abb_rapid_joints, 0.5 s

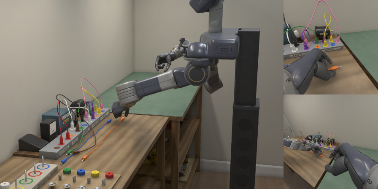R joints 90 55 -37 83 106 -107 -7, 360 -422 242, 0 72 -69, 97 17 17, 14, tips 15 26 124, 15 67 126, 6 44 74, -10 41 66, -21 39 60. L joints 4 71 -102 79 25 -44 120, 522 -175 36, 2 -61 -79, -100 -3 0, 13, tips 15 -27 125, 15 -67 125, 6 -43 74, -10 -40 66, -21 -39 60. Torso joints 587. Base. Camera -120 1926 681, 24 -94 -24, -97 -25 0
T_ROB_R: MoveAbsJ [89.6,54.8,-37.0,82.6,105.6,-106.5,-7.4], vmax, fine, tool0;
T_ROB_R: g_MoveTo 14.2;
T_ROB_R: Set_thumb [15.4,26.1,124.1];
T_ROB_R: Set_index [15.4,67.0,125.6];
T_ROB_R: Set_middle [6.2,43.7,74.2];
T_ROB_R: Set_ring [-9.8,40.5,65.9];
T_ROB_R: Set_little [-21.0,38.8,59.8];
T_ROB_L: MoveAbsJ [4.4,70.7,-101.8,78.7,24.9,-43.5,119.8], vmax, fine, tool0;
T_ROB_L: g_MoveTo 13.5;
T_ROB_L: Set_thumb [14.8,-26.8,124.7];
T_ROB_L: Set_index [14.9,-67.2,125.2];
T_ROB_L: Set_middle [6.2,-43.4,74.1];
T_ROB_L: Set_ring [-9.6,-40.2,65.8];
T_ROB_L: Set_little [-21.0,-38.8,59.8];
Set_torso [587.2];
Set_base [0.0,0.0,0.0];

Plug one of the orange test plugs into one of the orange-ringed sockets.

T_ROB_R: g_MoveTo 14.0;
T_ROB_R: Set_thumb [15.2,26.1,124.0];
T_ROB_R: Set_index [15.3,66.8,125.5];
T_ROB_R: Set_middle [6.0,43.7,74.4];
T_ROB_R: Set_ring [-9.9,40.6,65.9];
T_ROB_R: Set_little [-20.7,38.8,59.8];
T_ROB_L: MoveAbsJ [4.5,67.3,-101.6,74.5,21.8,-36.0,119.0], vmax, fine, tool0;
T_ROB_L: g_MoveTo 5.0;
T_ROB_L: Set_thumb [16.0,-35.4,122.3];
T_ROB_L: Set_index [16.2,-61.0,124.0];
T_ROB_L: Set_middle [6.2,-43.4,73.0];
T_ROB_L: Set_ring [-9.7,-40.2,65.7];
T_ROB_L: Set_little [-21.2,-39.2,59.4];
